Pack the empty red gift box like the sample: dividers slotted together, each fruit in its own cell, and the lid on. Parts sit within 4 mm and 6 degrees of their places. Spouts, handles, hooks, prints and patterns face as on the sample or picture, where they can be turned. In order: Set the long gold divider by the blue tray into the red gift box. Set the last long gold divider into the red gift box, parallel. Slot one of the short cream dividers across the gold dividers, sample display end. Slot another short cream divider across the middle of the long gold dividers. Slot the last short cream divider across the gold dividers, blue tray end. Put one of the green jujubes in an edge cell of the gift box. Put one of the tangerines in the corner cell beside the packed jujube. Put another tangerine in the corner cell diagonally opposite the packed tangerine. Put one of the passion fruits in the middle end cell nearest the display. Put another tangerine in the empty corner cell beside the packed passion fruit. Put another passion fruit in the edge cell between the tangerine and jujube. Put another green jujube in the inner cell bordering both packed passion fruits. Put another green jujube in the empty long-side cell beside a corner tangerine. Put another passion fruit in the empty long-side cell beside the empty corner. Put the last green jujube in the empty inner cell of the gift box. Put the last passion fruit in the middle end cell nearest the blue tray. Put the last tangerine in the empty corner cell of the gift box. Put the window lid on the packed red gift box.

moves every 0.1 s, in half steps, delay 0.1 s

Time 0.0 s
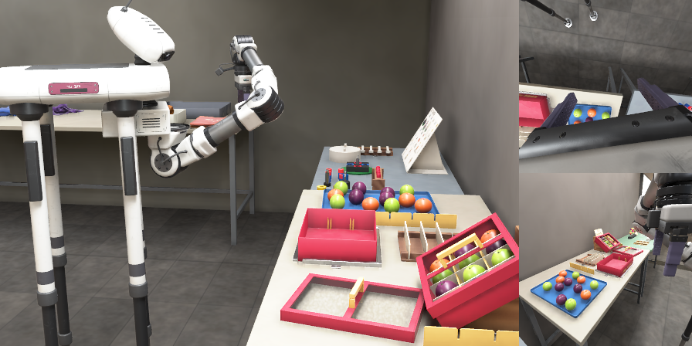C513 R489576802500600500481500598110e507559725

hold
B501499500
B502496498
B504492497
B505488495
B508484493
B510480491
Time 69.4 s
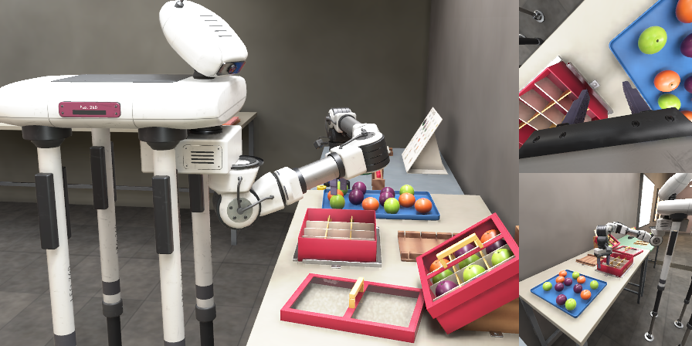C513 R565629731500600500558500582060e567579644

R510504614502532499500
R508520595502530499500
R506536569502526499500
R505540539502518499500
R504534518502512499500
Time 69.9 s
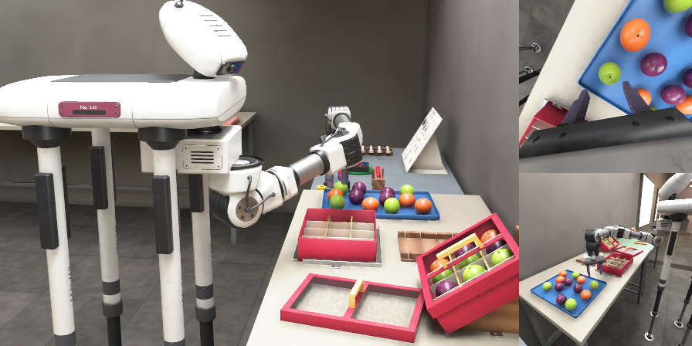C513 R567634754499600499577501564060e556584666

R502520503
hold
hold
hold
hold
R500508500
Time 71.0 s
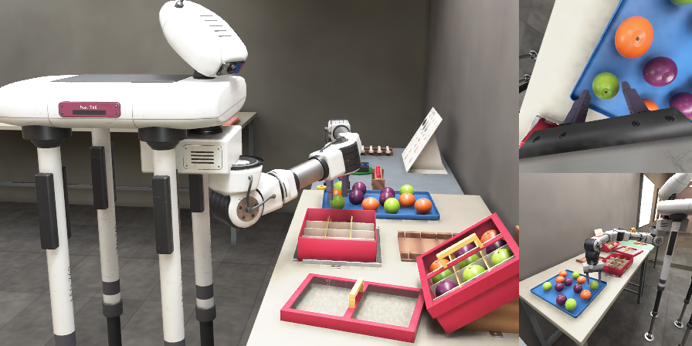C513 R567644755500600500579500562057e558589665

hold
R500504500500500500497
hold
R500500500500500500497
hold
R500500500500500500497
hold
R500494500
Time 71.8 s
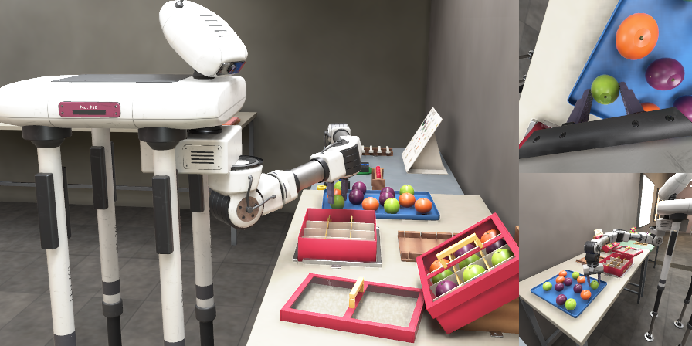C513 R567646755500600500579500562048e558590665

R500486500500500500497
R500470500
R500454500
R498428494
R494410482500502500500
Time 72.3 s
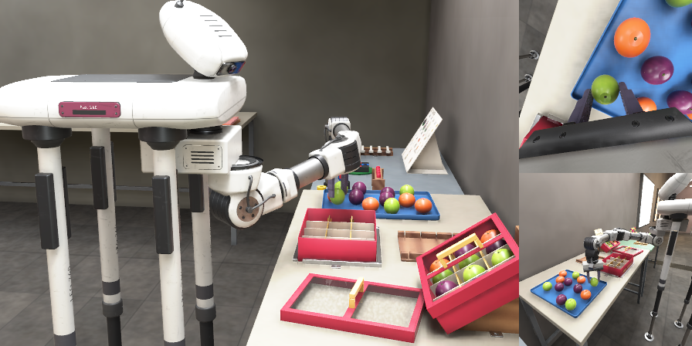C513 R567637755500600500579500562047e557585665

R485416455
R477440429500502500500
R472470403
R466490389498502501500
R461500383
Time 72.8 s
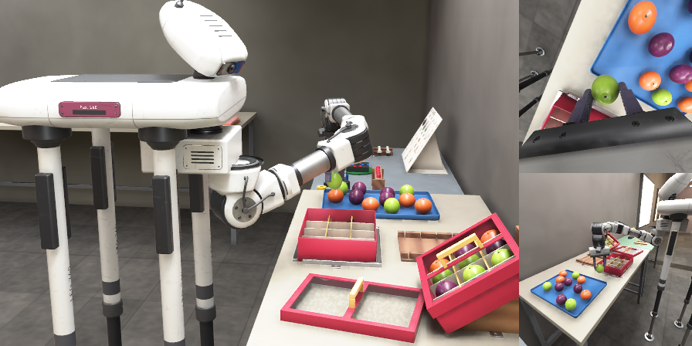C513 R561623736501600501580499560047e565575646

R463502384498502501500
R463502384498502501500
R463502384
R461500383498502501500
R463500384
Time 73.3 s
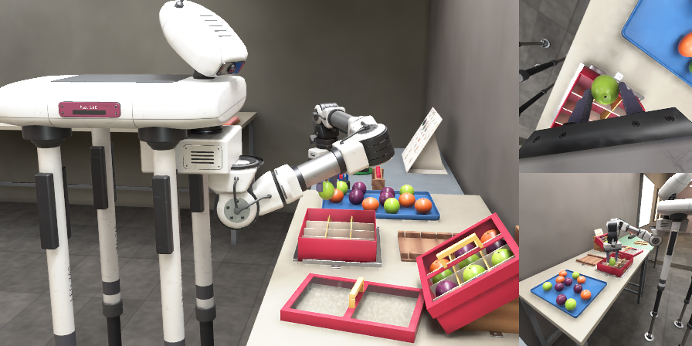C513 R551623707501600501581499559047e571571619

R465500388500502503500
R467506396500502503500
R473522420
R482542448498502501500
R491560476
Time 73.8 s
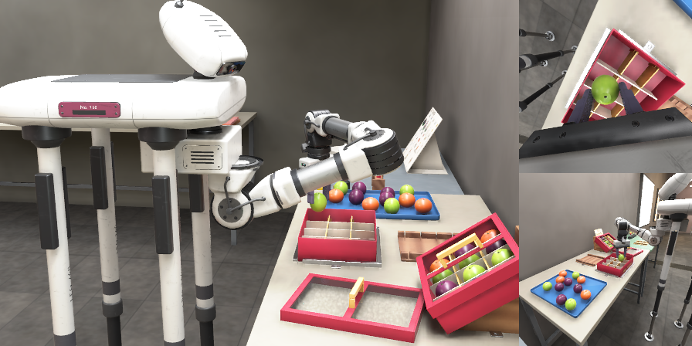C513 R544628685501600501581499558047e570572599

R495568491
R499558498
R500540500
R500520500
hold
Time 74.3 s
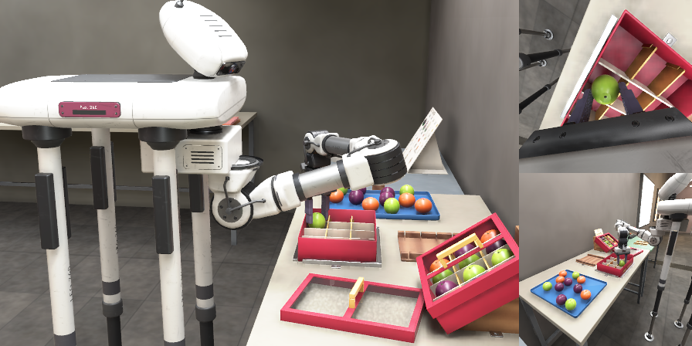C513 R543640684501600500582499558047e572577599

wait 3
R500502500
R497506500500502500500
R496510501
R497510502
R498510501
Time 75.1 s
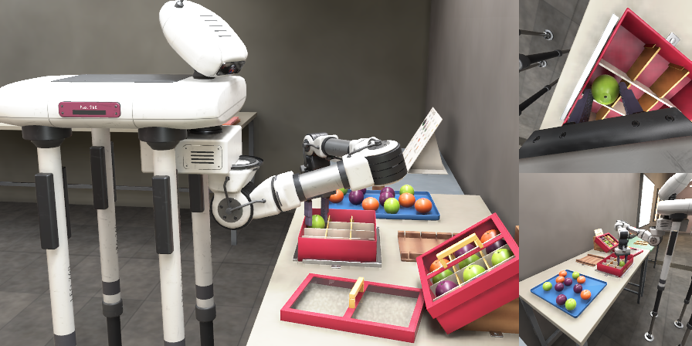C513 R543641684501600500582499557047e572578599

R500512500
R500512500
R500510500500500500504
R500506500
hold
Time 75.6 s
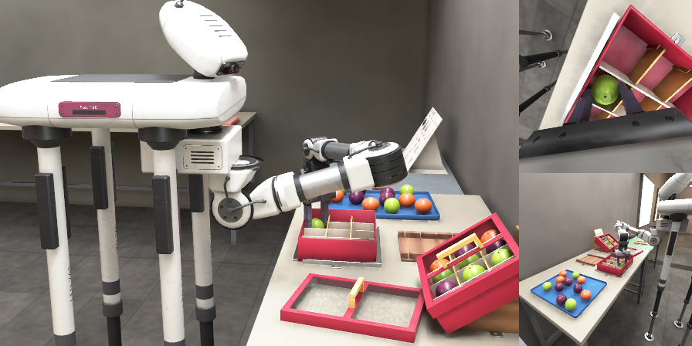C513 R543644684501600500582499557047e573579600

hold
hold
hold
hold
hold
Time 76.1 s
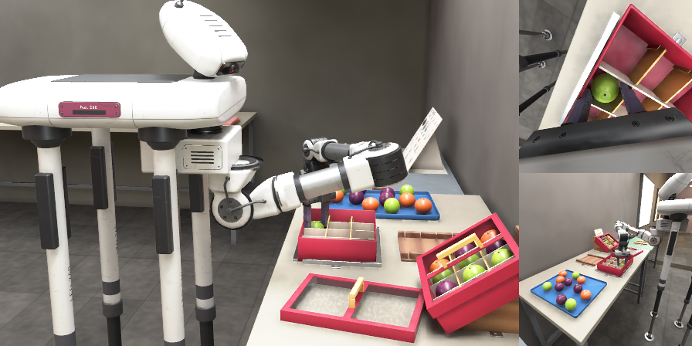C513 R543644684501600500582499557051e573579600

hold
R500492500
R500480500
R500460500
R501444502
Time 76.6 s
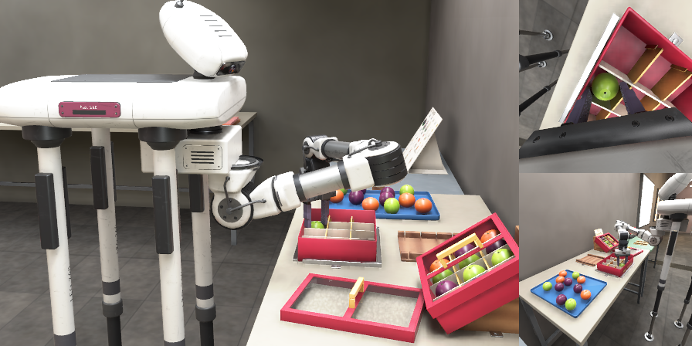C513 R543640684501600500582499557051e572577599

R510438513
R522444528500500500514
R542466554
R558486574
R568498589
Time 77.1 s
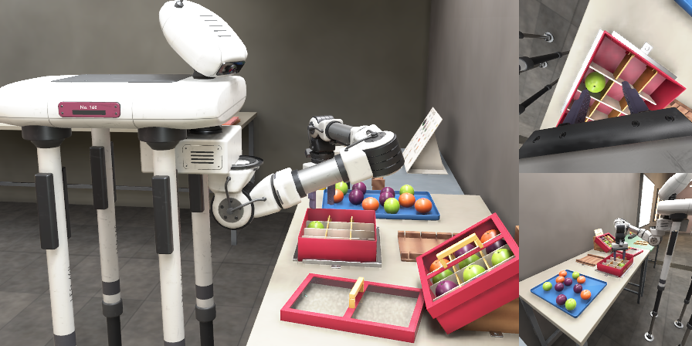C513 R550629694500600500582500557065e572573606

R572500596
R575502596
R575502596
R575502596500498497500
R575500596
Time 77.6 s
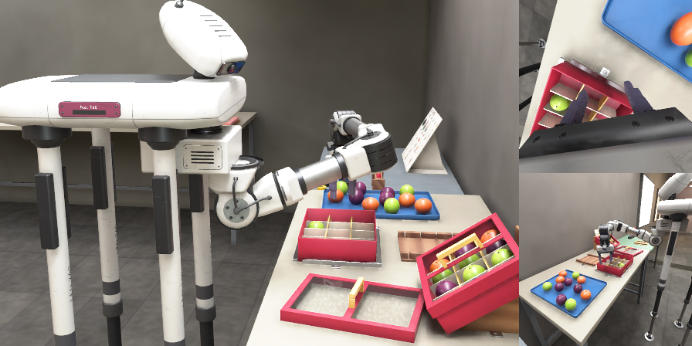C513 R569629717500600499582501557065e571577628

R574500597
R575500596
R574500594503500498500
R572502591
R560516577
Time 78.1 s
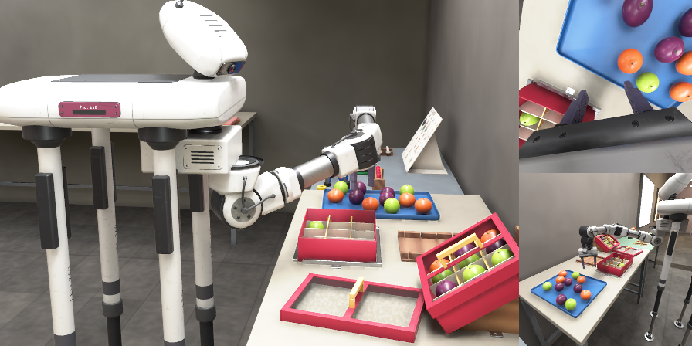C513 R588629741499600500582501557065e563582655

R547532560500498497500
R528540536
R514536517
R505522503
hold
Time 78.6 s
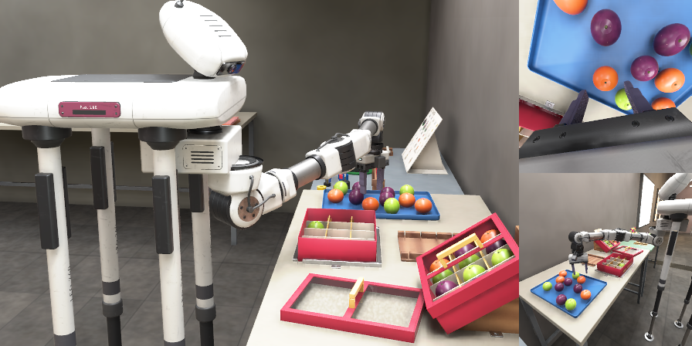C513 R594637749500600500581500558065e555588668

hold
hold
hold
R500510500
R500520500500500500497
R500536500
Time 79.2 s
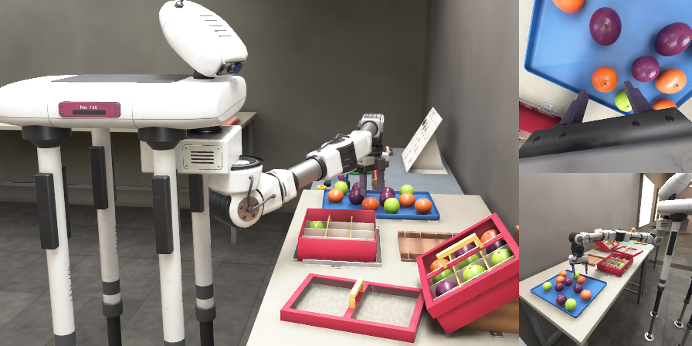C513 R594639749500600500581500558065e556589668

R500542500
R500540500500500500497
R500528500
R500514500500500500497
hold
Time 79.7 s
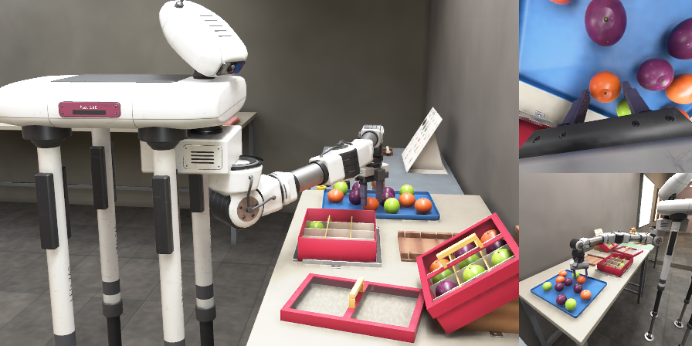C513 R594647749500600500581500558056e557593667

R500500500500500500497
hold
R500500500500500500497
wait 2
R500494500500500500497
R500486500
R500470500
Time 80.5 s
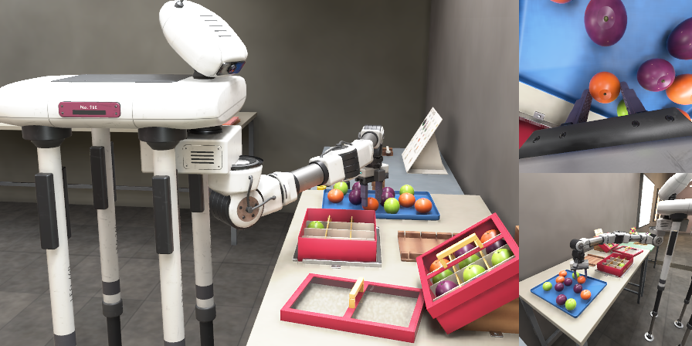C513 R595647749500600500581500558052e557592667

R499454498
R496430495
R489414489
R473418473
R455438452
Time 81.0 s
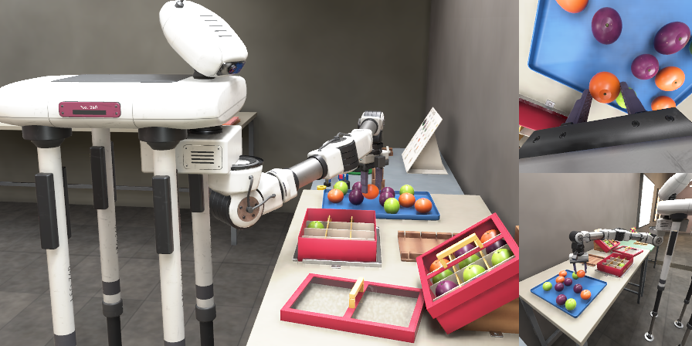C513 R593631747501600500581500558052e558584664

R440468433
R427488423
R422500416
R419502416
R421502415
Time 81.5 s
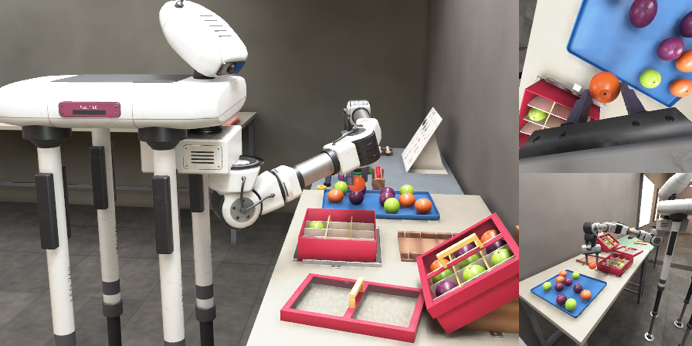C513 R576624730502600500581498558052e568576638

R420502418
R420502418500500503500
R420502418
R426502421
R432504429
